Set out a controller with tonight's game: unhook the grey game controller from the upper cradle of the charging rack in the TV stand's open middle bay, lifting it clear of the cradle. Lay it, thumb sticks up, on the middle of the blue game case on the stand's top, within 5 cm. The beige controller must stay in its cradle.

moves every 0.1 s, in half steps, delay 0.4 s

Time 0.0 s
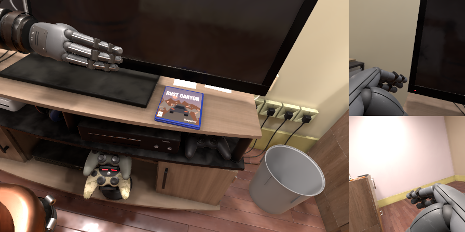C543 R474543338583535544553475419081t513490603i518589604m503590605r489590602e428471374 L289557360573544552545526414081t513510603i518411604m503411605r489410602e249475294

hold
R500504500 L500504500
R500516500e500518500 L500516500e500518500
R500528500e500528500 L500528500e500528500
R500526500e500528500 L500528500e502526498
R500514500e500514500 L500514500e500514500
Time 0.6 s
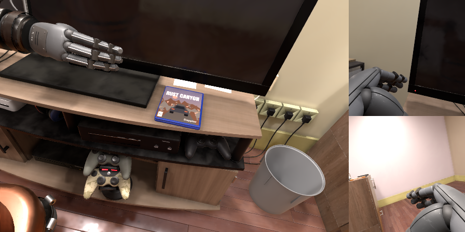C543 R474543338583535544553475419081t513490603i518589604m503590605r489590602e428471374 L289557360573544552545526414081t513510603i518411604m503411605r489410602e249475294

hold
hold
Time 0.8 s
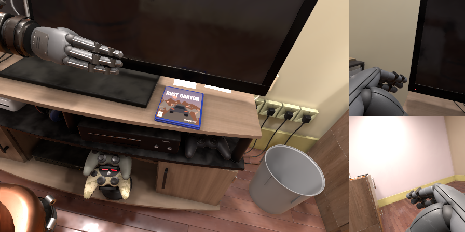C543 R474545338583535544553475419081t513490603i518589604m503590605r489590602e428473374 L289560360573544552545526414081t513510603i518411604m503411605r489410602e249477294

hold
hold
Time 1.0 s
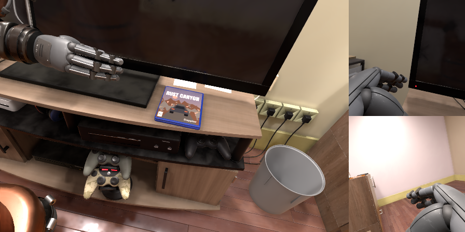C543 R474548338583535544553475419081t513490603i518589604m503590605r489590602e428476374 L289562360573544552545526414081t513510603i518411604m503411605r489410602e249480294

R498510498498496502500t500509501i500491501m500491500r500491500
R496526498496492504500t500512501i500488501m500488500r500488500
R494544498491488507500t500513501i500487500m500488500r500489500
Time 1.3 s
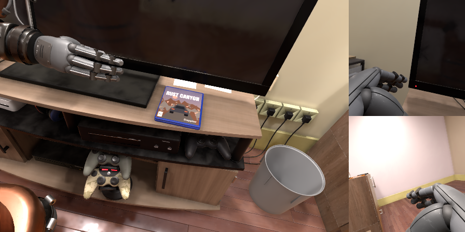C543 R474548338583535544553475419081t513490603i518589604m503590605r489590602e428476374 L289562360573544552545526414081t513510603i518411604m503411605r489410602e249480294

R492560495487482511500t500511500i500489500m500488500r500489500
R490574495485478513500t500508500i500495500m500492500
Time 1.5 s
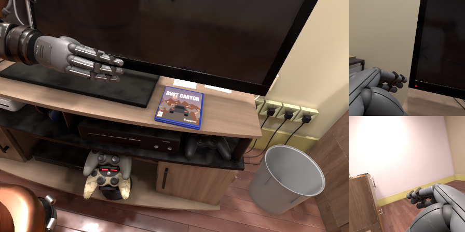C543 R474549338583535544553475419081t513490603i518589604m503589605r489590602e428476374 L289562360573544552545526414081t513510603i518411604m503411605r489410602e249480294

R488582495485476515500t500511500i500494500m500497500r500493500
R488586495483474515500t500504500m500496500
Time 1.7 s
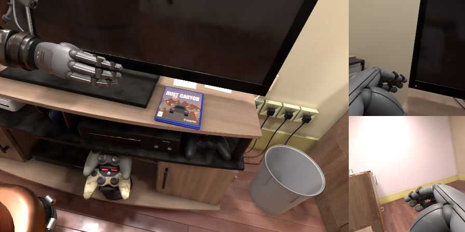C543 R473552338580538546557475422068t513499605i518578606m503580605r490580602e427480374 L289563360573544552545526414081t513510603i518411604m503411605r489410602e249481294

R488588495483474515500t500506500i500496500r500497500
R488588495483474517500t501521496i500488499m500491499r500498500
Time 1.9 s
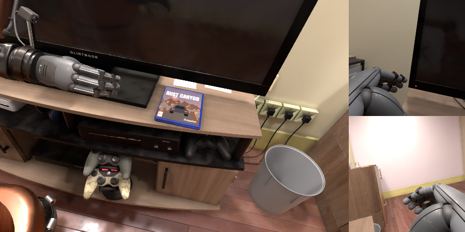C543 R472560337575544550564473428055t513506605i518572605m503573605r490574602e427486375 L289563360573544552545526414081t513510603i518411604m503411605r489410602e249481294

R488588495483474517500t500505500i500496500m500498500
R490588497483474515500t500494500i500502500
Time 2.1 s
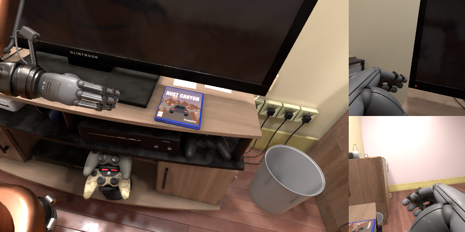C543 R470570337567551554572473436047t513511605i518569605m503571605r490570602e425495374 L289563360573544552545526414081t513510603i518411604m503411605r489410602e249481294

R488588497483474515500
R488588495483474515500i500504500
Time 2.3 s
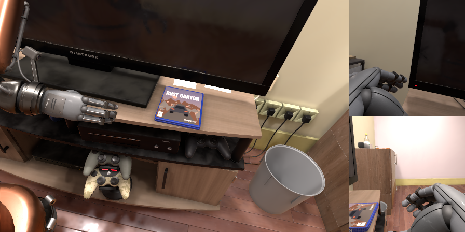C543 R469580336559558557579473445042t513514605i518567605m503568605r490569602e423504373 L289563360573544552545526414081t513510603i518411604m503411605r489410602e249481294

R488588495483476517500
R488588497483476517500
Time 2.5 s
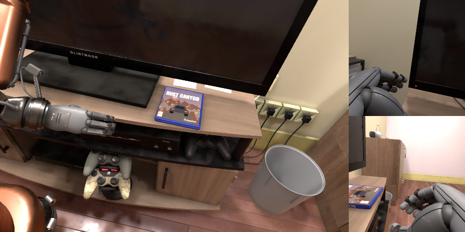C543 R467590336550565558586475455029t513522604i518562605m503565605r490568602e422512371 L289563360573544552545526414081t513510603i518411604m503411605r489410602e249480294

R488586499483474515500
R490586497483474515500
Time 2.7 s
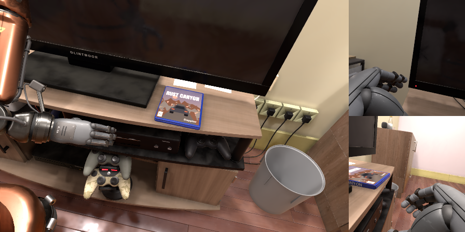C543 R466600336540571558591477465040t513514604i518566605m503567605r490568602e420519368 L289563360573544552545526414081t513510603i518411604m503411605r489410602e249481294

R488586495483474515500e524538466
R488578495485478515500e546526465
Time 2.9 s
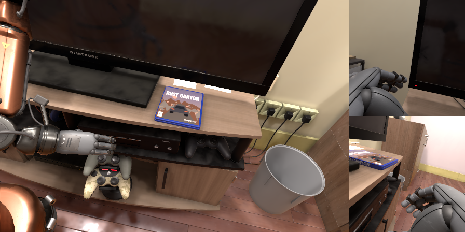C543 R464610335530577557595481475042t513512604i518567605m503567605r490568602e419526365 L289563360573544552545526414081t513510603i518411604m503411605r489410602e249481294

R492568497487482513500e548518467
R494550500489484509500e540510473
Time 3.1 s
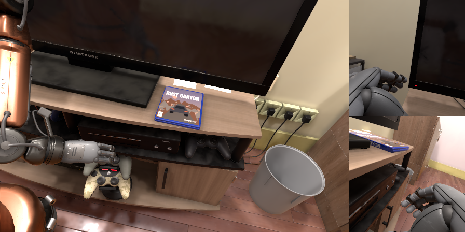C543 R462620335520582554598485486043t513512604i518567605m503567605r490568602e418531361 L289563360573544552545526414081t513510603i518411604m503411605r489410602e249481294

R496532498494490506500e532506478
R498514500498496502500e517502489
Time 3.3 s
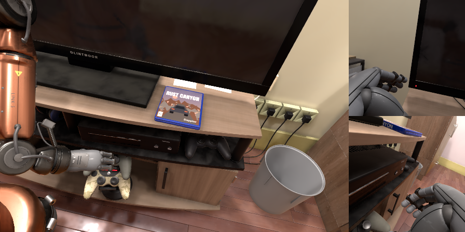C543 R461629335511586551599490496043t513512604i518567605m503567605r490568602e420536357 L289563360573544552545526414081t513510603i518411604m503411605r489410602e249481294

hold
hold
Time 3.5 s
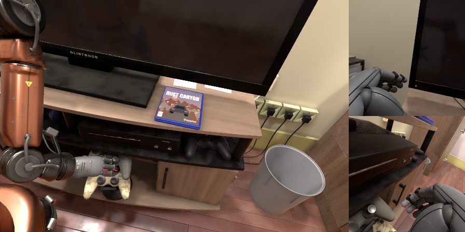C543 R460637334504588547600494503043t513512604i518567605m503567605r490568602e425538354 L289563360573544552545526414081t513510603i518411604m503411605r489410602e249481294

hold
R512504505498500498500
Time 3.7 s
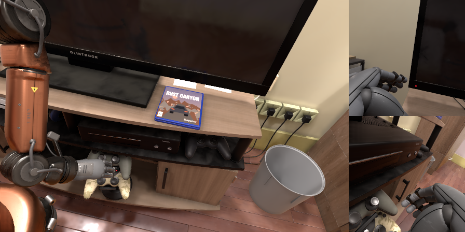C543 R459639334501589546600496506043t513512604i518567605m503567605r490568602e428539351 L289562360573544552545526414081t513510603i518411604m503411605r489410602e249481294

R525510510496500496500
R541516519494500494500
R552524525495500492500
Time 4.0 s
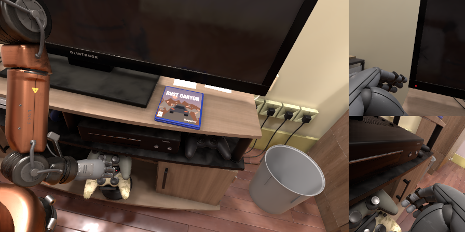C543 R459639334501589546600496506043t513512604i518567605m503567605r490568602e429539351 L289563360573544552545526414081t513510603i518411604m503411605r489410602e249481294

R556530530493500489500e526506478
R552534529493500489500e526510472
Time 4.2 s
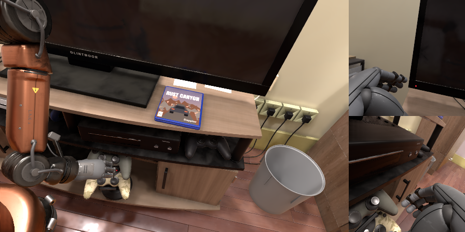C543 R460640335501589545600495506043t513512604i518567605m503567605r490568602e429539351 L289563360573544552545526414081t513510603i518411604m503411605r489410602e249481294

R536536528496500494500e512518471
R516540525498498498500e506522466
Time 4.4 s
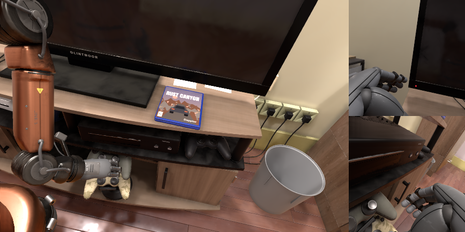C543 R465642337503590543600493507043t513512604i518567605m503567605r490568602e430539350 L289563360573544552545526414081t513510603i518411604m503411605r489410602e249481294

R505538520e508522466
R501530516e502520470
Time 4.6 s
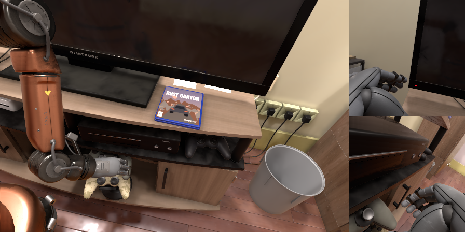C543 R471645340507591541599490507043t513512604i518567605m503567605r490568602e432540348 L289563360573544552545526414081t513510603i518411604m503411605r489410602e249481294

R499524512e498518476
R499520508e499514480
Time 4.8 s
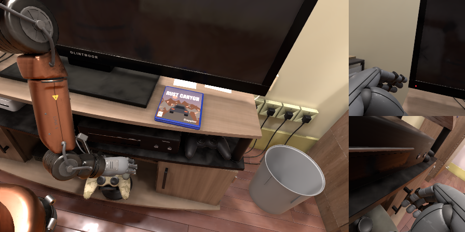C543 R476649343509591540599487507043t513512604i518567605m503567605r490568602e434541344 L289562360573544552545526414081t513510603i518411604m503411605r489410602e249481294

Re501508488
R500502502
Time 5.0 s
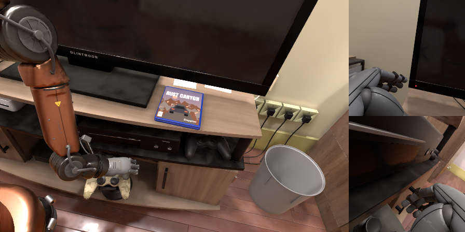C543 R477654345509591539599487508043t513512604i518567605m503567605r490568602e435544341 L289563360573544552545526414081t513510603i518411604m503411605r489410602e249481294

hold
hold
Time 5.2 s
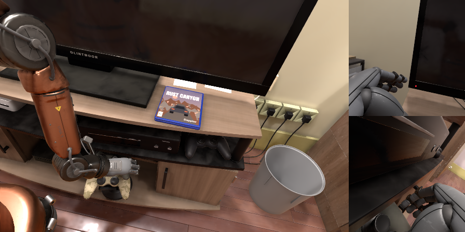C543 R477656347509591539599487508043t513512604i518567605m503567605r490568602e435546338 L289562360573544552545526414081t513510603i518411604m503411605r489410602e249480294

R500498500500502498500t500506500i500495500m500495500r500495500
hold
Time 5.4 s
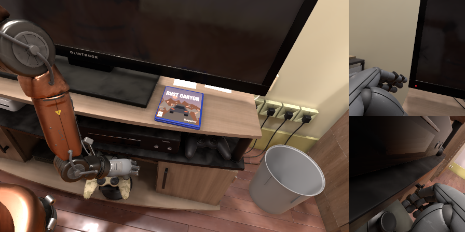C543 R477658347509591539599487508043t513512604i518567605m503567605r490568602e435547336 L289563360573544552545526414081t513510603i518411604m503411605r489410602e249481294

Rt500502500i500495500m500495500r500495500
R500498500502500500500t500498500i500495500m500495500r500495500
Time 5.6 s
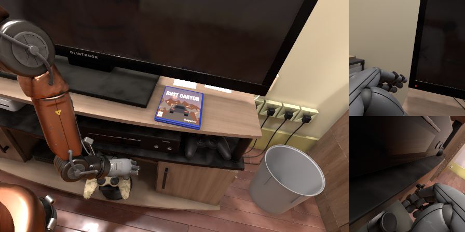C543 R477658347509591539599487508043t513512604i518567605m503567605r490568602e435547336 L289563360573544552545526414081t513510603i518411604m503411605r489410602e249481294

Ri500501500m500495500r500495500
Ri500501500m500494500r500495500
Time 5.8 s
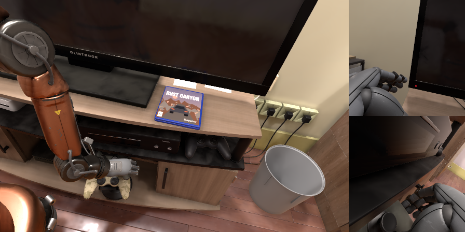C543 R477658347510591539599486507038t513514604i518565605m503564605r490565602e434547336 L289563360573544552545526414081t513510603i518411604m503411605r489410602e249481294

Rt501507499i500496499m500498499r500495500
Rt502519496i500489498m500497498
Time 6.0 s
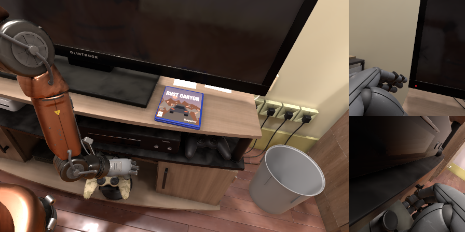C543 R477658347510591539599486507035t512515604i518563605m503562605r490563602e434547336 L289563360573544552545526414081t513510603i518411604m503411605r489410602e249481294

Rt503528492i500485496m500494497
Rt502527492i499486496m500492497
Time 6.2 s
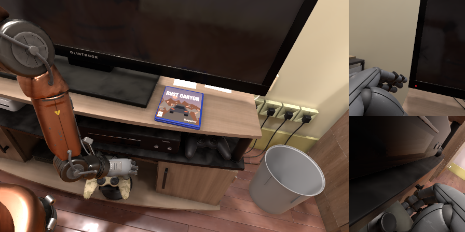C543 R477658347510591540599486507036t512512604i518562605m503559606r490559602e434547336 L289563360573544552545526414081t513510603i518411604m503411605r489410602e249481294

Rt502526493i499485496m500491497r500495498
Ri499484496
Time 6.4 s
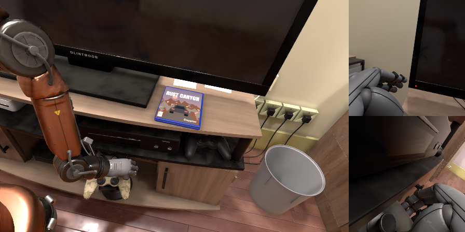C543 R477658347510591540599486507033t512514604i518560605m503559606r490556602e434547336 L289563360573544552545526414081t513510603i518411604m503411605r489410602e249481294

hold
Rr500497499
hold
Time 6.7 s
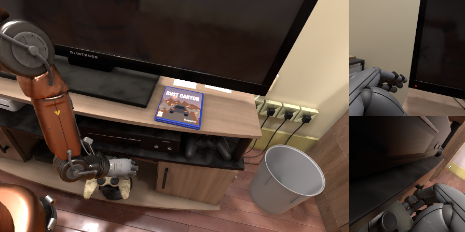C543 R477658347510591540599486507031t513516604i518560605m503559605r490556603e434547336 L289563360573544552545526414081t513510603i518411604m503411605r489410602e249481294

hold
hold
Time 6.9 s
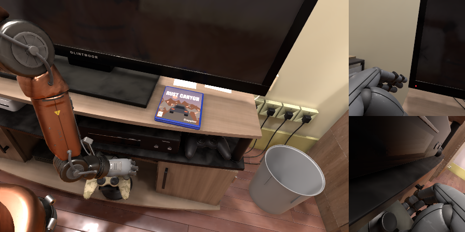C543 R477658347510591540599486507030t512516604i517559605m503558605r489554602e434547336 L289563360573544552545526414081t513510603i518411604m503411605r489410602e249481294

R500494498498500500500
R500488496
R500484494498500500500
R500484494496500502500t502529491i500484495
R500486494494500504500t503532489i500483494m501491497
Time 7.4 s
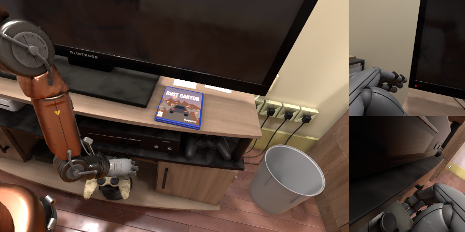C543 R477658347510591540599486507030t512516604i517559605m503558605r489554602e434547336 L289563360573544552545526414081t513510603i518411604m503411605r489410602e249481294

R500488496494500504500t503536487i500481494m501490497
R500494496
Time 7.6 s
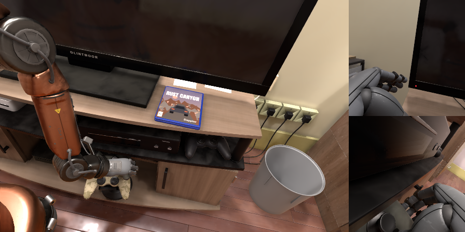C543 R476657347510591539599486507030t512516604i517559605m503558605r489554602e435546338 L289563360573544552545526414081t513510603i518411604m503411605r489410602e249481294

R500496498t504536486
Rr501496499
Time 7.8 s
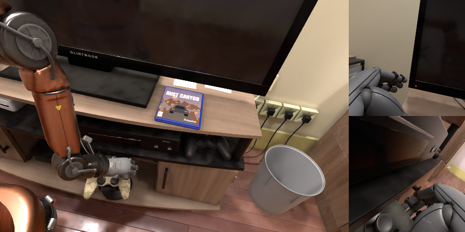C543 R476655346510592538599486507030t512515604i517559605m503558605r489554601e436544339 L289563360573544552545526414081t513510603i518411604m503411605r489410602e249481294

hold
R500498500500500502500
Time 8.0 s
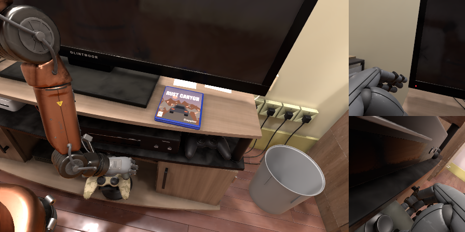C543 R476654346509593535599488508030t512516604i518558605m503558605r489554601e436542341 L289563360573544552545526414081t513510603i518411604m503411605r489410602e249481294

R501500490502498504500
R499502480502498506500
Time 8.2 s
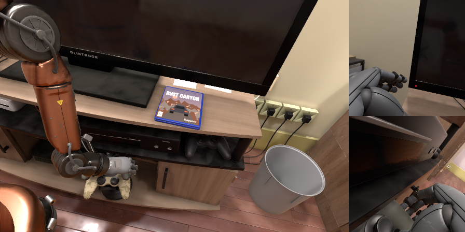C543 R476654345509593535599488508030t511516604i519558605m503558605r489555602e436542341 L289563360573544552545526414081t513510603i518411604m503411605r489410602e249481294

R496502470500498506500
R496498464498500504500
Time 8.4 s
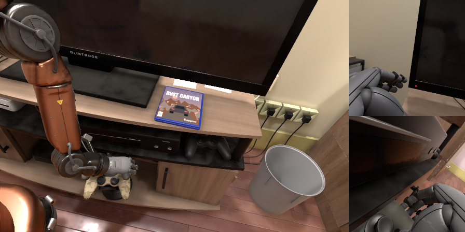C543 R476654345509593535599488508030t511516604i519558605m503558605r490555602e436542342 L289563360573544552545526414081t513510603i518411604m503411605r489410602e249481294

R497498460496500502500t506536486i498481493r500496499
R497496458
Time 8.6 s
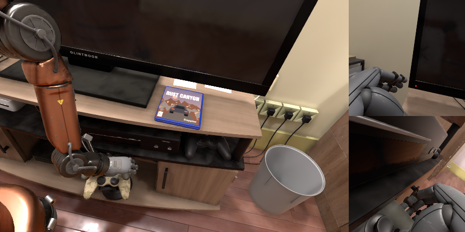C543 R476654345508593535599489508030t511516604i519558605m503558605r490555602e437542341 L289563360573544552545526414081t513510603i518411604m503411605r489410602e249481294

R495492452
R497486448
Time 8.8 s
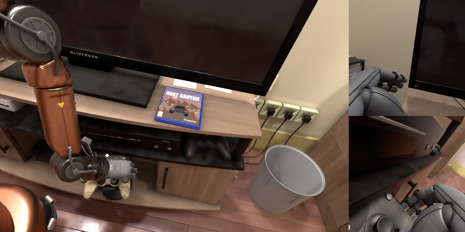C543 R476654342506593535599491509030t511516604i519558605m503558605r490555602e438542340 L289563360573544552545526414081t513510603i518411604m503411605r489410602e249481294

R501474452
R507458460500500500500
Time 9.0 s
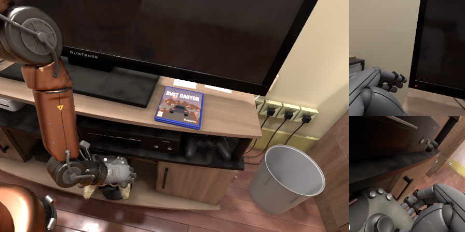C543 R476654337505594534599491509030t511516604i518558605m503558605r490555602e438543339 L289563360573544552545526414081t513510603i518411604m503411605r489410602e249481294

R514444475
R517436487
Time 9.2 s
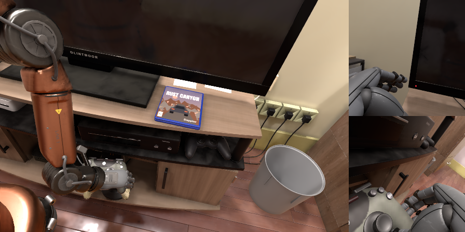C543 R475653332505594533599491509030t512516604i517558605m503558605r489554601e439543338 L289563360573544552545526414081t513510603i518411604m503411605r489410602e249481294

R518432495500498500500
R520428499500498498500
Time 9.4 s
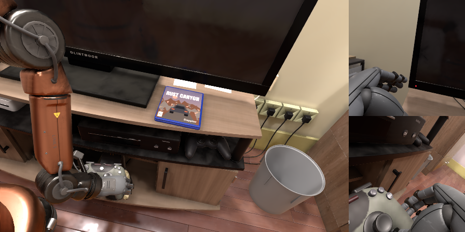C543 R475651327505594533599491509030t512516604i517558605m503558605r489554601e441543337 L289563360573544552545526414081t513510603i518411604m503411605r489410602e249481294

R522420501
R526410500502498498500
